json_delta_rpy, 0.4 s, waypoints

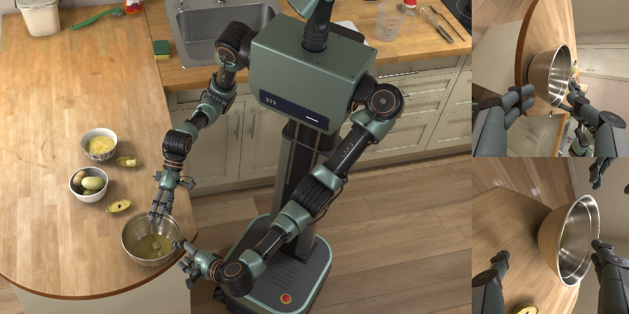R 481 -237 79, 68 19 -71, 69 19 70, 126, tips 0 -74 146, 12 72 148, -12 73 147. L 581 -94 119, -15 -87 -47, -9 -46 88, 50, tips 0 34 145, 12 -33 147, -12 -33 147. Camera 1249 416 1495, -58 -31 -75, -52 86 5

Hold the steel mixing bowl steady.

{"right": {"position": {"x": -4.2, "y": -0.8, "z": 8.2}, "rotation": {"roll": -0.4, "pitch": 0.3, "yaw": 0.0}, "grip": 0.86, "thumb": {"thumb_x": 0.0, "thumb_y": 11.3, "thumb_z": -0.7}, "index": {"index_x": 0.0, "index_y": -9.8, "index_z": -1.6}, "middle": {"middle_x": 0.0, "middle_y": -11.1, "middle_z": -1.4}}, "left": {"position": {"x": -0.8, "y": -2.9, "z": -1.8}, "grip": 0.40, "thumb": {"thumb_x": 0.0, "thumb_y": 0.3, "thumb_z": 0.0}, "index": {"index_x": 0.0, "index_y": -0.1, "index_z": -0.2}, "middle": {"middle_x": 0.0, "middle_y": -0.1, "middle_z": -0.2}}}
